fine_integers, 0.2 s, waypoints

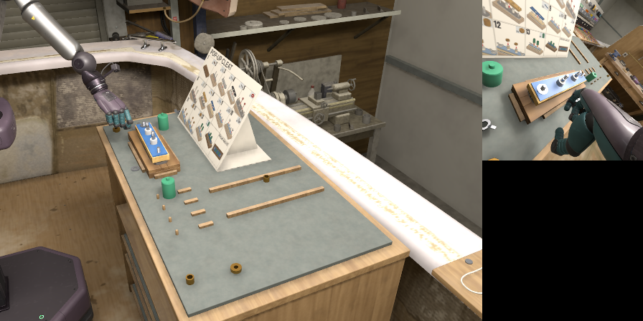R 477 -151 82, 0 1 -100, 49 -87 -1, 23, tips 17 21 107, 17 73 107, 6 43 74, -10 40 67, -22 39 60. Base. Camera 275 -1570 792, 36 78 -52, 91 -42 0
47746,-15067,8202,-30303,-8002,-21,2252,1707,2050,10668,1657,7267,10737,644,4336,7410,-1001,3981,6656,-2155,3872,5962,0,0,0

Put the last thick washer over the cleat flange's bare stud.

47567,-23711,7251,-31183,-3987,-50,2298,1653,2036,10704,1635,7270,10729,571,4320,7368,-1007,3978,6647,-2104,3947,5888,7,-20,-1
